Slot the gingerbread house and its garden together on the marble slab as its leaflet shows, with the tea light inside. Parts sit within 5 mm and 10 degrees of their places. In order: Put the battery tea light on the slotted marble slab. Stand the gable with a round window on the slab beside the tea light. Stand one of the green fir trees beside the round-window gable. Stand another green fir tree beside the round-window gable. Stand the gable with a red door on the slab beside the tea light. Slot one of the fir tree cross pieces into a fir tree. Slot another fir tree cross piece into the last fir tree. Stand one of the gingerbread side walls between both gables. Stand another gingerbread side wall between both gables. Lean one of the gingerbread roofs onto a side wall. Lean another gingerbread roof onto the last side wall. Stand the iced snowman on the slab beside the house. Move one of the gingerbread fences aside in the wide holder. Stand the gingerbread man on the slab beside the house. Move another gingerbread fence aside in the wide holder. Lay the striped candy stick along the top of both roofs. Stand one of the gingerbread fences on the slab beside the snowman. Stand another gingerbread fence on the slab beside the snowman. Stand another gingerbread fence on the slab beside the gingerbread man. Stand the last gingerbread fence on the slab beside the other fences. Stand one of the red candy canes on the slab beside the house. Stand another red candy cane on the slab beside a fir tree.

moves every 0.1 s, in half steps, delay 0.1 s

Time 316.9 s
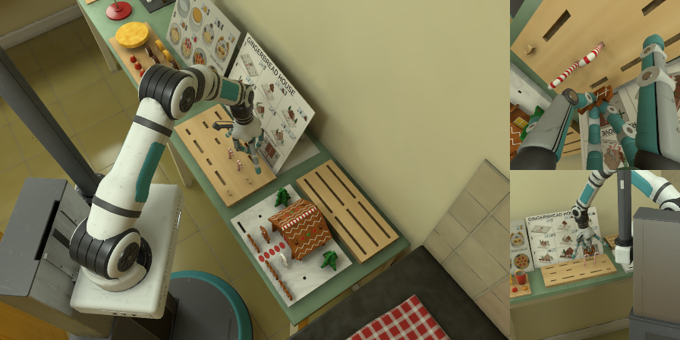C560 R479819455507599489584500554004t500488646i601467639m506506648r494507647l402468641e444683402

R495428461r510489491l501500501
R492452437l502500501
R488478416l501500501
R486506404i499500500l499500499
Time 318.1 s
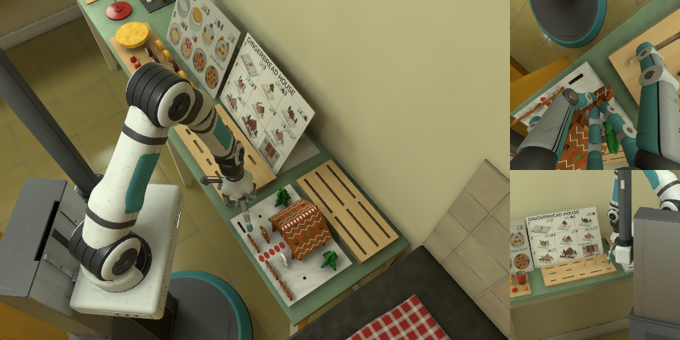C560 R472821401507599489584500554003t500488646i592470644m506506648r494507647l400467640e447662383

R491530442m491490493r508490493
R494524467
R496516485
R497508494
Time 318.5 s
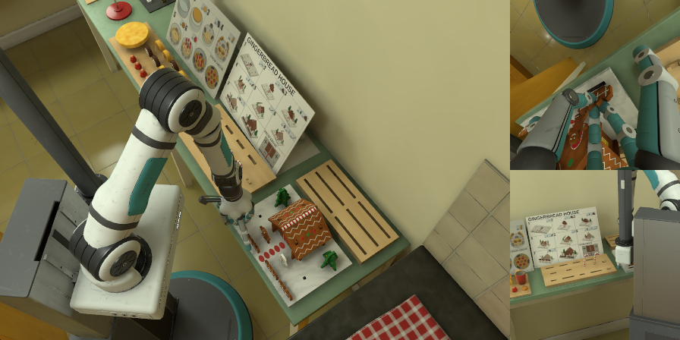C560 R471827391507599488584501554004t500488646i589471645m506506648r494507648l400467640e452665382

R498502498500500498500
R498500498
Rr509490492
hold
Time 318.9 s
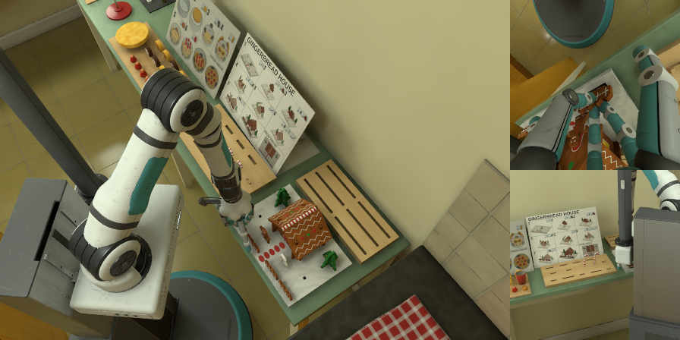C560 R471828390507599488584500554004t500488646i589471645m506506648r494507648l400467640e452666382

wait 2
R500500498500502502500
R500504498500504502500
R502506498501504504500
R500504498501504504500
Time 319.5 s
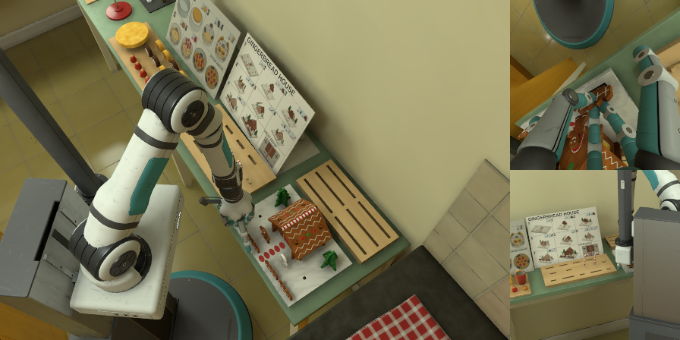C560 R471829391506599488585501552004t500488646i589471645m506506648r494507648l400467640e453667382

R500502498
hold
hold
hold
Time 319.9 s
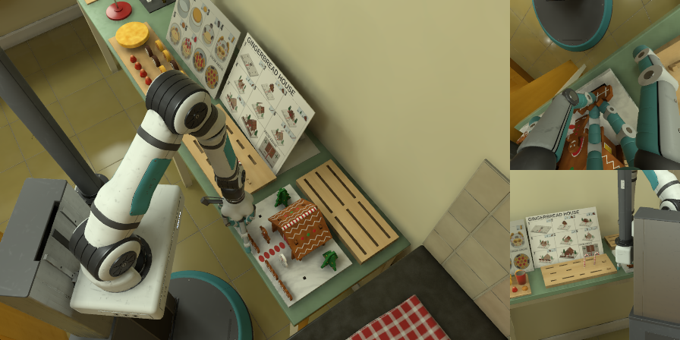C560 R471830391504599488586502551004t500488646i589471645m506506648r494507648l400467640e454668382

hold
hold
Rt501509495m490491492
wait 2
R498502498
R498504498
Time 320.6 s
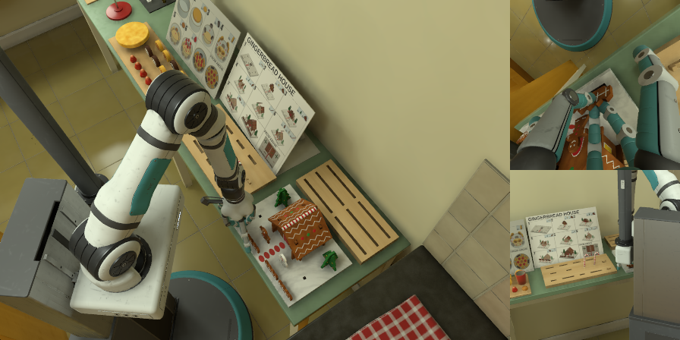C560 R471830391504599488586502551004t500488646i589471645m506506648r494507648l400467640e454668382

R498506498500500502500
R498506498
R498506498
R496508498
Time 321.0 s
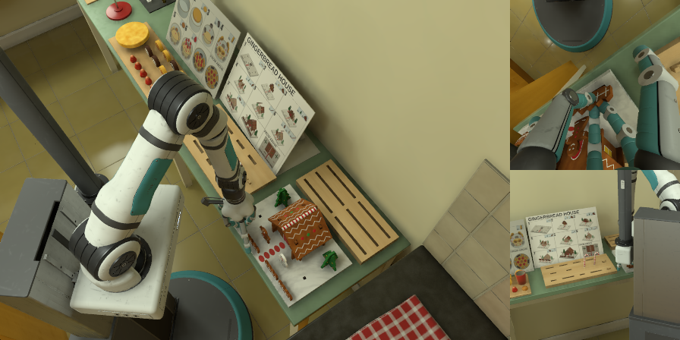C560 R471831391503599488586503551004t500488646i589471645m506506648r494507648l400467640e455669383

R496508498
R498506498
hold
R498500498
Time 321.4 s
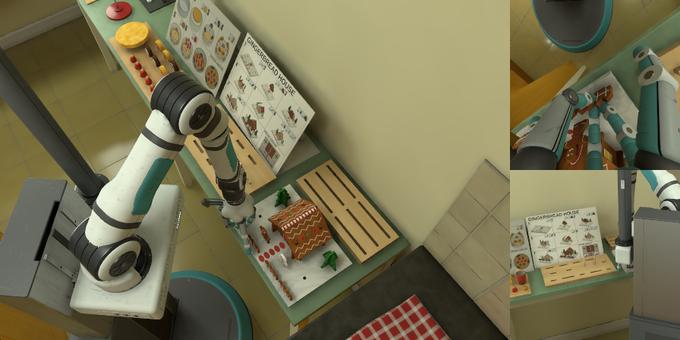C560 R471833391503599488586503551004t500488646i589471645m506506648r494507648l400467640e456670384

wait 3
Rt500505498m495495497r504495497
Rt500499500m500499500r500499500
Rm500500499r500501500
Rm500501499
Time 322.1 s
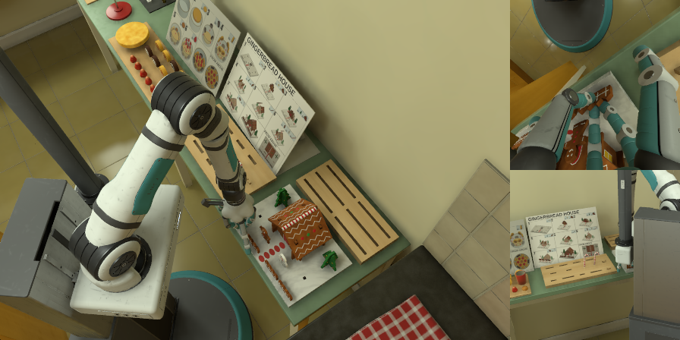C560 R471833390503599488586503551006t500487646i589471645m506507649r493507648l400467640e456671384

Rt500500499m500501499r500501499
Rt500499499i502500499m501501499r499501499l499500499
Rt500496500m502503499r498503499
hold
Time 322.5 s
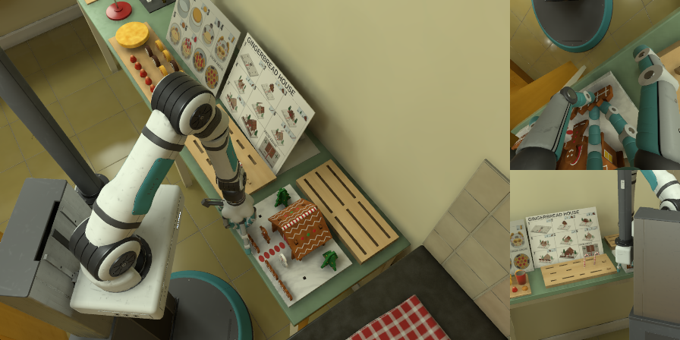C560 R471833390503599488586503551009t500486645i590471644m507508648r492509648l401468641e456671384

Ri507498497m502503500r498503500l495498496
Ri514495492m501503500r499503500l489496492
Rt500501501i515495490
Ri512496491
